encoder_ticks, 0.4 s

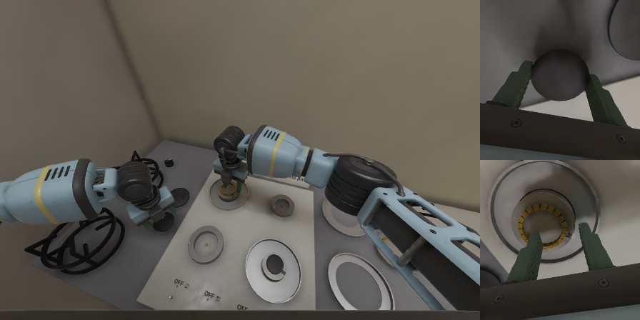R joints 97 2 -85 66 -105 88 -92, 537 29 67, 1 0 -100, -42 -91 0, 45. L joints 99 55 -98 116 76 -77 104, 420 254 37, 0 0 -100, 65 -76 0, 64. Torso joints 453. Base. Head 0 44. Camera 168 2 553, 73 0 -69, 0 -100 0
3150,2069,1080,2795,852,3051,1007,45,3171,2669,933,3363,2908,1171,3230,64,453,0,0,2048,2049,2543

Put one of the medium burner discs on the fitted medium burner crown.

3120,2293,1086,3129,843,3081,1244,18,3200,2516,970,3256,2955,1122,3264,50,453,0,0,2048,2049,2543
